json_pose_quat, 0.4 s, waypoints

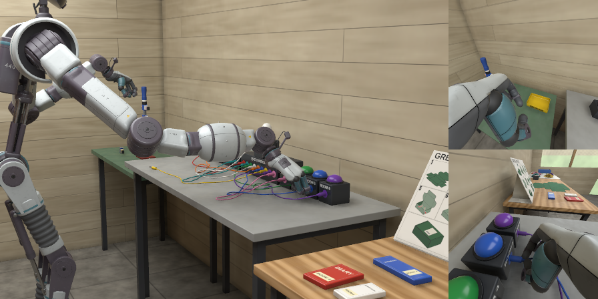R 844 -661 22, 48 3 -88, -11 -99 -9, 0, tips 18 51 130, 28 64 134, 9 55 80. L 593 554 303, 30 -36 -88, -76 -64 0, 10, tips 24 -37 133, 26 -80 135, 9 -54 93. Base. Camera -360 -2345 553, 45 87 -17, 89 -46 -1
{"right": {"position": [0.844, -0.661, 0.022], "rotation": [0.032, -0.966, 0.065, -0.247], "gripper": 0.000, "thumb": [0.018, 0.051, 0.130], "index": [0.028, 0.064, 0.134], "middle": [0.009, 0.055, 0.080]}, "left": {"position": [0.593, 0.554, 0.303], "rotation": [0.101, 0.880, -0.409, 0.219], "gripper": 0.010, "thumb": [0.024, -0.037, 0.133], "index": [0.026, -0.080, 0.135], "middle": [0.009, -0.054, 0.093]}, "base": [0.000, 0.000, 0.000]}

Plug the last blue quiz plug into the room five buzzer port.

{"right": {"position": [0.842, -0.659, 0.023], "rotation": [0.033, -0.967, 0.063, -0.245], "thumb": [0.028, 0.071, 0.118], "index": [0.033, 0.042, 0.119], "middle": [0.009, 0.056, 0.078]}, "left": {"position": [0.595, 0.554, 0.301], "rotation": [0.101, 0.880, -0.409, 0.218], "thumb": [0.024, -0.036, 0.133], "middle": [0.008, -0.055, 0.092]}, "base": [0.000, 0.000, 0.001]}
